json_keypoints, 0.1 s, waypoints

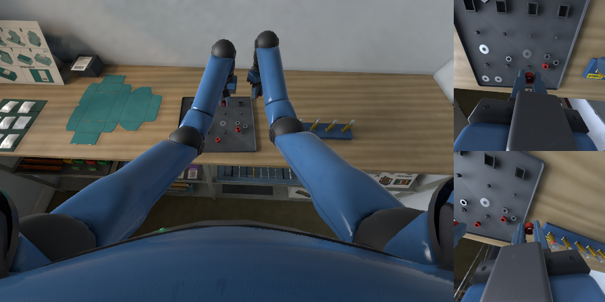R 693 -144 164, 0 -1 -100, 49 -87 0, 20. L 650 0 163, 0 0 -100, -14 -99 0, 19. Base. Camera 95 -1 756, 47 -1 -88, -2 -100 0
{"right": {"points": [692.9, -142.8, 283.9, 682.9, -126.2, 163.8, 702.3, -160.8, 163.9]}, "left": {"points": [649.9, 0.1, 283.1, 647.2, -18.8, 163.0, 652.5, 19.4, 163.1]}, "base": [0.0, 0.0, 0.000]}

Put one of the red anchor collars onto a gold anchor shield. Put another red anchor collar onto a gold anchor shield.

{"right": {"points": [692.2, -142.7, 283.0, 687.1, -134.5, 163.0, 697.0, -152.1, 163.1]}, "left": {"points": [649.4, -0.2, 282.3, 648.2, -9.8, 162.3, 650.8, 10.0, 162.3]}, "base": [2.9, -45.4, -0.139]}
